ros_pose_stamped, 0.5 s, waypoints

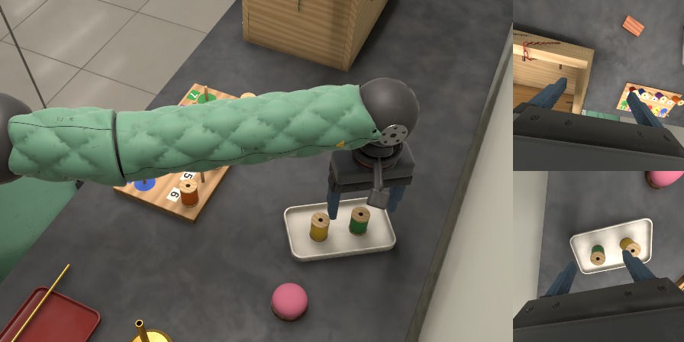R 1052 -59 69, 0 -1 -100, -83 -56 0, 84. L 860 273 250, 0 0 -100, 0 -100 0, 110. Camera 1139 -622 833, -27 57 -78, 90 43 0
right_pose: {position: {x: 1.0519, y: -0.0593, z: 0.0690}, orientation: {x: 0.883, y: -0.469, z: 0.001, w: 0.003}}
right_gripper: {position: 0.0840}
left_pose: {position: {x: 0.8599, y: 0.2734, z: 0.2499}, orientation: {x: -1.000, y: -0.001, z: 0.001, w: 0.000}}
left_gripper: {position: 0.1100}

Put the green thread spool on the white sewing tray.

right_pose: {position: {x: 1.0324, y: -0.0868, z: 0.1496}, orientation: {x: 0.883, y: -0.469, z: 0.000, w: -0.001}}
right_gripper: {position: 0.1100}
left_pose: {position: {x: 0.8595, y: 0.2735, z: 0.2501}, orientation: {x: -1.000, y: -0.001, z: 0.001, w: 0.001}}
